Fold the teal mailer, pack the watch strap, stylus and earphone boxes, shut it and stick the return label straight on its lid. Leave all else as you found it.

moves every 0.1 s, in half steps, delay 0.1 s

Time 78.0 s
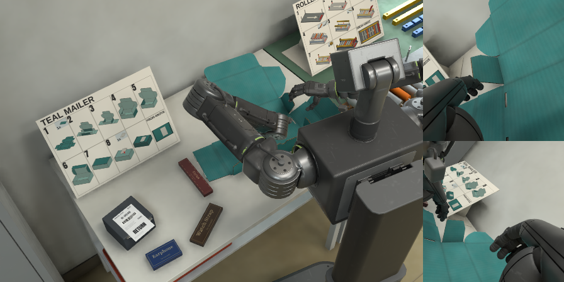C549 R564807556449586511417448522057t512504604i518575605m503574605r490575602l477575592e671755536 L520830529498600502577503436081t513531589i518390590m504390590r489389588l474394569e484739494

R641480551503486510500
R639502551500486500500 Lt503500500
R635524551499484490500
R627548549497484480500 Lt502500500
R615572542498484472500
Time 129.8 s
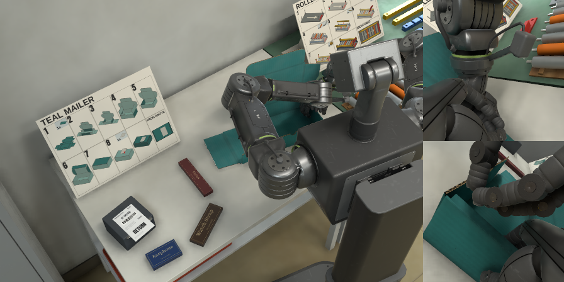C549 R576837569500600500407500464003t513533603i517548605m503549603r490549602l477549592e646748548 L583818554516599496499496400002t513467603i517453604m504451605r489449602l476447592e509747507

Lt499505502
hold
Rm501488493r500494497 L496506500t500502500i500499500e494516498
L494518504500502500500e490532495
L492528503500504500500e492542495
L494530502e494536496
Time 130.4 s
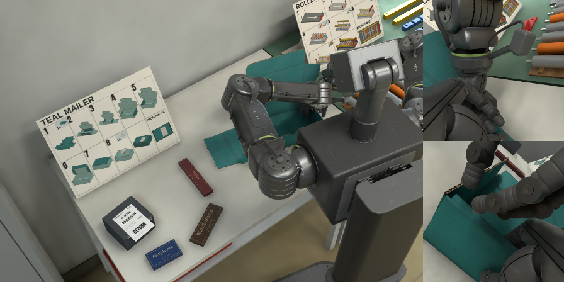C549 R576837569500600500407500464003t513533603i517548604m503549603r490549602l477549591e646748548 L582820554516599496499496400008t512471604i518450605m504450605r489449602l476447592e508750506

L496530500e496530496
L498528498
L498528496
R500506498 Lm499497502
R500508498 L498526496m499497503
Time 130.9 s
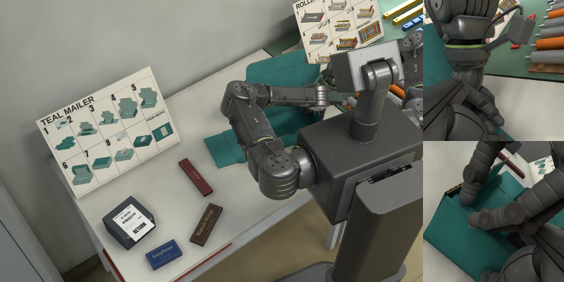C549 R576837569500600500407500464003t513533603i517548604m502549603r489549602l477549591e646748548 L582822555516599497498497400007t512471604i518450605m504452603r489449602l476447592e508753506

Lm499496503
Lt500498500i500502499m500497502
Lt501494498i499504498m500498501
Lt501489497i499506498m500500501
Rt503530483i499480490m502488492l501497499 Lt502486495i499506498m500501501
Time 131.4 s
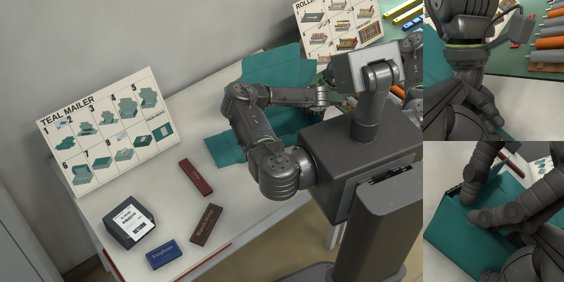C549 R576837569500600500406500465003t513533603i517548604m502549603r489549602l477549591e646749548 L582823555516599496497497400006t513470603i518452604m504452603r489449602l476447592e508754506

Lt502481492i500507497m500502500
Rt502524488i499486493m500490494r500496498 L498524502t500484494i500505498m500501500
Rt500517493i499491496m498494497r500497499l500499500 L498526504t499487496i500504499e504522498
Rt500509497i500495499m499497499r500499500 Lt499490496i500503499e500526496
R498506498t501501500i502499500m502500500r501500500l500501500 Lt498492498i500502500m500499501
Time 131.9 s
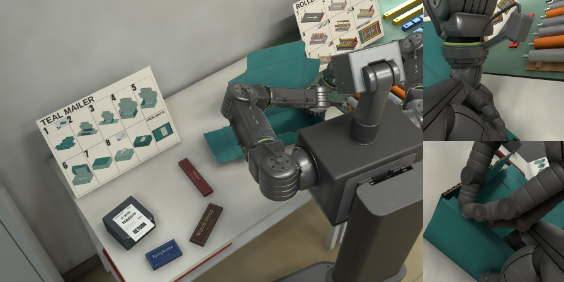C549 R577837569500600500406500465004t513531603i516547604m504548602r489548601l477548591e646749548 L582823554516599496497496400000t516464602i517456603m504454603r489449602l476447592e508754506

Rt501500500i501501500m502501500r500501500l500502500 L496526502t498496499i499500500
Rt501500500i501502500m501502500r500502500l500503500 Lt498498500i500498501m500498501
Rt501500499i501503500m501503500r500503500l500503500 Lt498500500i500497501
Rt501499499i500503500m501503500r500504500l500503500 L496524502t498501501i500496502m500498501
Rt501493500i500508500m500508501r500508500l500508500 Lt498500501i500497502
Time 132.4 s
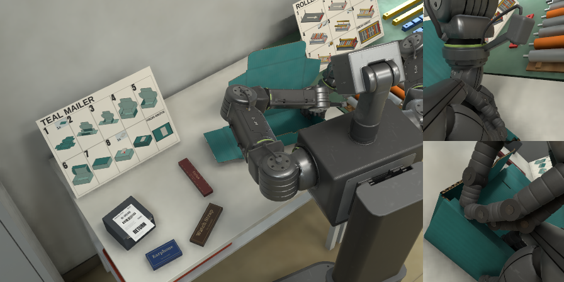C549 R576838569500600500406500465009t512528604i518549605m506550602r489550601l477550591e646749548 L582823554517599496497497400000t516465602i517457603m504453604r489449602l476447592e507756505

Rt500491501m499507502r500507501l500509500 Lt498497500i500498501m500499501
Rt500493501i500506501m498505502r500505501
Rt500497501m498502502l500504500
Rr500501500 L496526502t498498500i500498501
Rm499501500 L496528502t498499500
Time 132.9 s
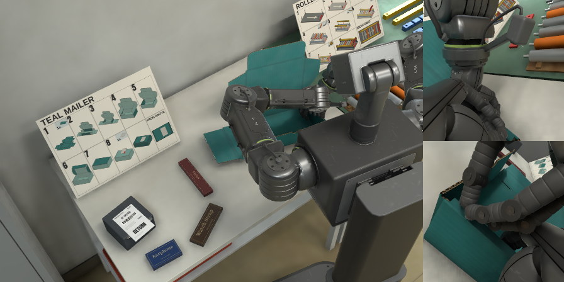C549 R576838569500600500406500465026t513519604i518558605m504558605r489558602l477560591e645749548 L582823554517599496497497400000t516465602i517456603m504453604r489449602l476447592e507756505

hold
Li500497501
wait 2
L498528502t498497500i500499501
Lt498496499m500499500
R502502504
